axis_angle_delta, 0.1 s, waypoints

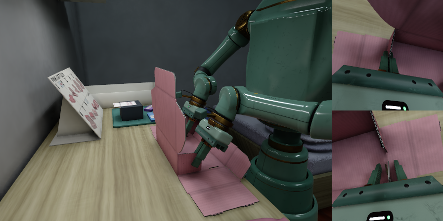R 413 -120 24, 46 2 -89, 3 -100 -1, 36. L 463 126 38, 53 1 -85, 2 -100 0, 2. Base. Camera 672 586 355, -25 -92 -30, -97 26 -1

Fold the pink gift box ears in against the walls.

right position: 1.0 0.0 -0.4; rotation: 0.04 0.25 0.97 1.2
left position: 0.1 -0.1 -0.8; rotation: -0.07 0.99 -0.09 2.7; gripper: 0.0
base: 0.0 0.0 0.0
